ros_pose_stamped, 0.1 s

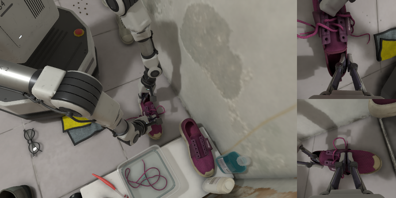R 628 -75 85, 31 66 -69, 65 -67 -35, 4. L 538 7 64, -11 -34 -93, -84 -47 27, 4. Camera 648 -360 947, -8 40 -91, 95 32 5
right_pose: {position: {x: 0.6275, y: -0.0746, z: 0.0847}, orientation: {x: -0.874, y: -0.282, z: -0.270, w: 0.288}}
right_gripper: {position: 0.0043}
left_pose: {position: {x: 0.5380, y: 0.0067, z: 0.0637}, orientation: {x: 0.856, y: -0.484, z: 0.038, w: 0.179}}
left_gripper: {position: 0.0036}

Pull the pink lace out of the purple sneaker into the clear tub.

right_pose: {position: {x: 0.6262, y: -0.0728, z: 0.0829}, orientation: {x: -0.874, y: -0.283, z: -0.268, w: 0.289}}
right_gripper: {position: 0.0059}
left_pose: {position: {x: 0.5383, y: 0.0056, z: 0.0614}, orientation: {x: 0.851, y: -0.491, z: 0.047, w: 0.181}}
left_gripper: {position: 0.0004}
